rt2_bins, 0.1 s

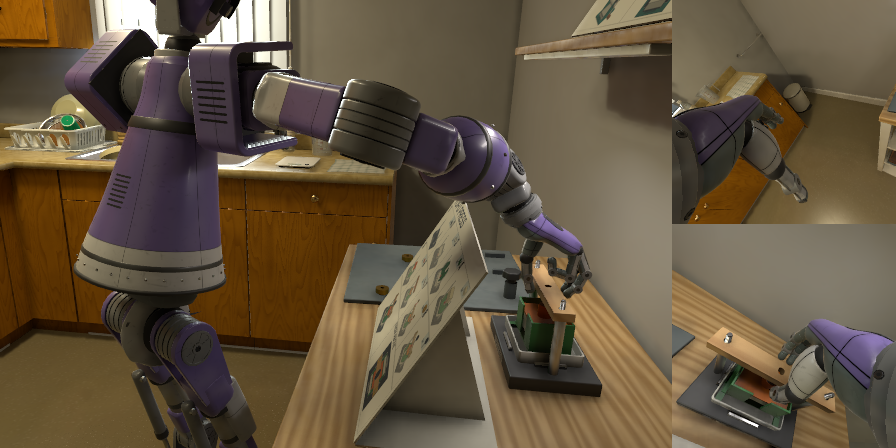R 263 -630 999, 4 0 -100, 49 -87 1, 44, tips 14 17 124, 24 76 126, 6 76 125, -10 41 63. L 463 227 1122, 0 0 -100, -100 0 0, 96, tips 15 12 123, 21 -106 124, 4 -106 125, -13 -107 122. Base. Camera -619 -858 1356, 75 59 -29, 62 -79 2

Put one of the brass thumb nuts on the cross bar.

0 128 128 137 128 128 128 137 128 128 128 128 128 128 128 128 128 128 128 129 128 128 128 128 128 128 0 128 128 128 128 128 128 128 128 128 128 128 128 128 128 128
